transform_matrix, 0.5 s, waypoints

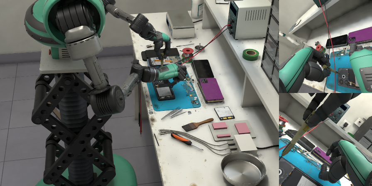R 429 51 816, 61 12 -79, 77 16 62, 16, tips 17 25 106, 17 68 107, 6 44 74, -10 41 66, -21 39 60. L 362 135 895, 5 5 -100, -84 -53 -7, 5, tips 15 -36 124, 23 -55 125, 6 -57 125, -10 -43 56, -22 -42 51. Base. Camera 75 -1509 1888, 9 81 -58, 99 -12 -1
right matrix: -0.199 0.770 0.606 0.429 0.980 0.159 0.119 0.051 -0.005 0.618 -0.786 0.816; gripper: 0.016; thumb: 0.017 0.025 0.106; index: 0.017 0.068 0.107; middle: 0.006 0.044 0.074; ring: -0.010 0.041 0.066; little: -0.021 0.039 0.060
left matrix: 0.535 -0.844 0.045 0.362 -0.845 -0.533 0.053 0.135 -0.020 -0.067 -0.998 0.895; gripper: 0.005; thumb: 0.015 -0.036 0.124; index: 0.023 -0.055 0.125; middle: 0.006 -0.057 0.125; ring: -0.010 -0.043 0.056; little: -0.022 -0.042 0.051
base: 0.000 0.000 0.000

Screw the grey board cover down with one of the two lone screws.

right matrix: -0.199 0.770 0.606 0.428 0.980 0.159 0.119 0.050 -0.005 0.618 -0.786 0.816; thumb: 0.017 0.025 0.107; index: 0.017 0.068 0.108
left matrix: 0.531 -0.846 0.040 0.364 -0.847 -0.529 0.055 0.134 -0.025 -0.063 -0.998 0.894; gripper: 0.000; thumb: 0.016 -0.043 0.122; index: 0.022 -0.051 0.124; middle: 0.006 -0.053 0.123; ring: -0.010 -0.042 0.057; little: -0.021 -0.042 0.051
